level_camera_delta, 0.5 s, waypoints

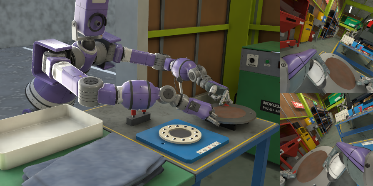R 304 454 1189, 63 53 56, 67 0 -75, 0, tips 21 44 81, 18 43 123, 6 44 74, -19 84 122. L 368 452 1310, -12 53 -84, -99 0 14, 0, tips 22 -43 80, 18 -45 123, 6 -44 75, -18 -82 122. Base. Camera 505, 0 30 96, 100 -1 0

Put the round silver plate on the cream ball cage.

R469466493497506497500i499504502m500500500r508490500 L467466467499513496500t501500500i499496501m500500500r507511499 B500500500
